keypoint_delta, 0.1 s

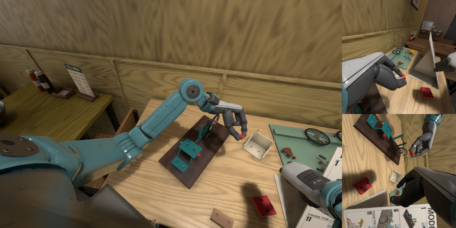R 323 394 118, 50 87 4, -25 9 96, 18, tips 15 24 124, 15 69 125, 6 44 74. L 227 378 277, 38 68 -63, -86 0 -52, 5, tips 15 -33 124, 15 -60 126, 7 -45 63. Base. Head 34 46. Camera 581, 0 71 70, 100 0 0

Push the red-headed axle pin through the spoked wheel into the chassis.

R485505502523484517519487506t500500500i500500500m500500500 L500500500504500503495500498t501491497i501510497
